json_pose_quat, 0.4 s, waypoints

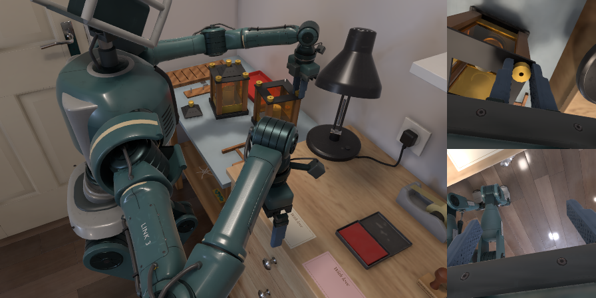R 269 -349 1033, 0 -1 -100, 0 -100 1, 110. L 610 153 961, 0 -1 -100, 18 -98 1, 22. Base. Camera 64 -730 1597, 22 71 -67, 95 -30 0
{"right": {"position": [0.269, -0.349, 1.033], "rotation": [0.003, 1.000, 0.001, -0.002], "gripper": 0.110}, "left": {"position": [0.610, 0.153, 0.961], "rotation": [0.003, 0.996, 0.089, -0.001], "gripper": 0.022}, "base": [0.000, 0.000, 0.000]}

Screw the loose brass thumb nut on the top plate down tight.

{"left": {"position": [0.610, 0.153, 0.962], "rotation": [0.002, 0.917, -0.399, 0.001], "gripper": 0.016}}
